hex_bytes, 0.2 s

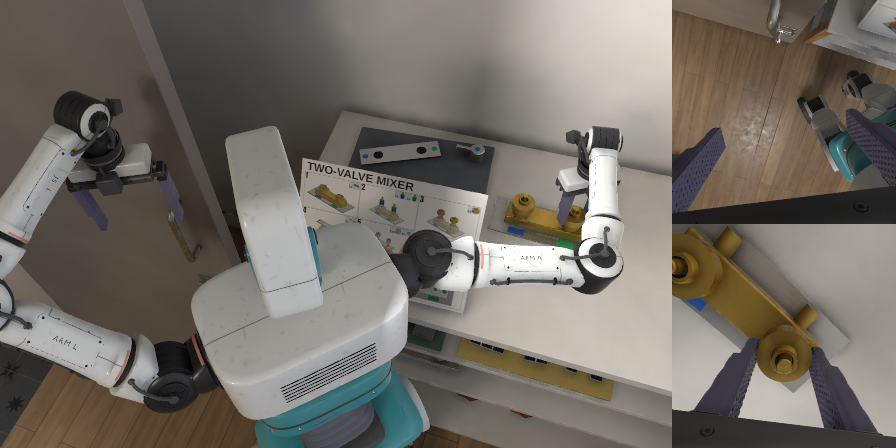R 475 1263 892, 0 100 0, 98 0 21, 54. L -426 893 671, 0 100 1, 100 0 9, 128. Base. Camera 1337, -6 81 58, 100 8 0

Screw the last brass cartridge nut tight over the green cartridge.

7FE7FB8077E68009C976E800800800800800800000800800800
